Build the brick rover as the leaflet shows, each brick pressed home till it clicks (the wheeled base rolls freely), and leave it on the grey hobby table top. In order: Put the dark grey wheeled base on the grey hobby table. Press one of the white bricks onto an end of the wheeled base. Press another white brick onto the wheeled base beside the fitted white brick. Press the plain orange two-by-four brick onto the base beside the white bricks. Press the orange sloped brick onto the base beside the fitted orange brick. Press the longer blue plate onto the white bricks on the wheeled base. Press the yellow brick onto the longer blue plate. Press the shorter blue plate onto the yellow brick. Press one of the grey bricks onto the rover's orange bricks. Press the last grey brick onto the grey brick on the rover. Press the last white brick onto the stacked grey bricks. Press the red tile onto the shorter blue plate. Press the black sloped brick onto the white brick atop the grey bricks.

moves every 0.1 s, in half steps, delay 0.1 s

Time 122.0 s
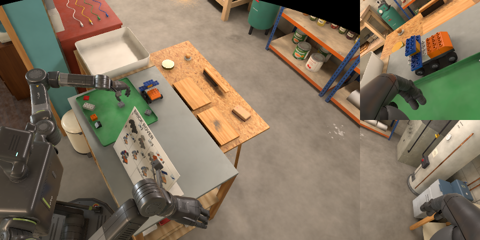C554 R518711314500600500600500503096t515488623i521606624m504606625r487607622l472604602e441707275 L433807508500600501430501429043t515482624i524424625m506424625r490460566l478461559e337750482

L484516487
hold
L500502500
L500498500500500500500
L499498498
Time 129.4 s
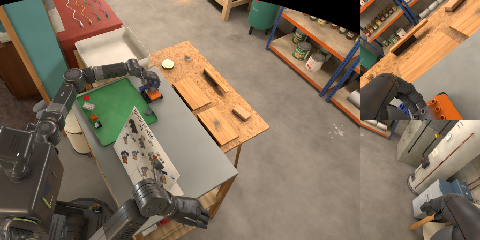C554 R518711314500600500600500503096t515488623i521606624m504606625r487607622l472604602e441707275 L477803528500600498412499452025t513474624i521434625m503434625r490457556l478459551e383753490

hold
hold
hold
L497494499
L497488499
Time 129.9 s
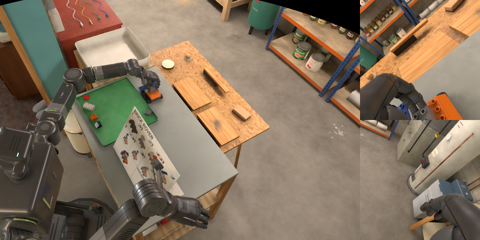C554 R518711314500600500600500503096t515488623i521606624m504606625r487607622l472604602e441707275 L477803528500600498412499452025t513474624i521434625m503434625r490457556l478459551e383753490

hold
L497490499497498499500
L497496497
L497498499
L499502498
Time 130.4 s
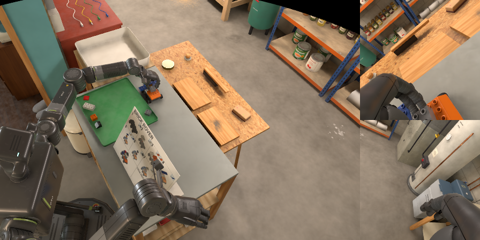C554 R518711314500600500600500503096t515488623i521606624m504606625r487607622l472604602e441707275 L477802528500600497412499452025t513474624i521434625m503434625r490457556l478459551e383753490

L499502498
L499502496
L497502497
hold
hold
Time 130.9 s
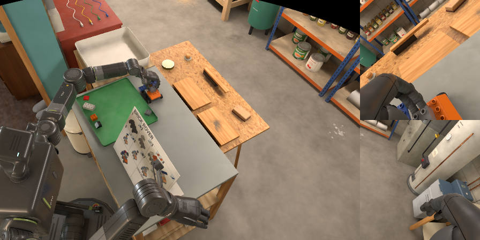C554 R518711314500600500600500503096t515488623i521606624m504606625r487607622l472604602e441707275 L477803528501600497412499452025t513474624i521434625m503434625r490457556l478459551e383753490

hold
L497492499
L497484499
L499472498t505458480i500522492m502522490
L499468498
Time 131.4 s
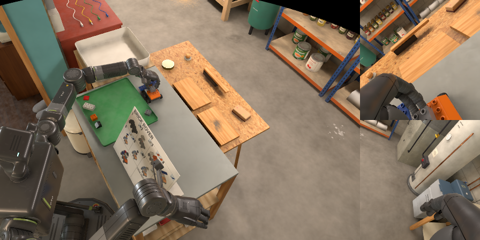C554 R518711314500600500600500503096t515488623i521606624m504606625r487607622l472604602e441707275 L477802528500600496413499452025t513474624i521434625m504434625r490457556l478459551e383753490

L499472496
hold
L499490498
Lt510458480i496519493m496523488
hold
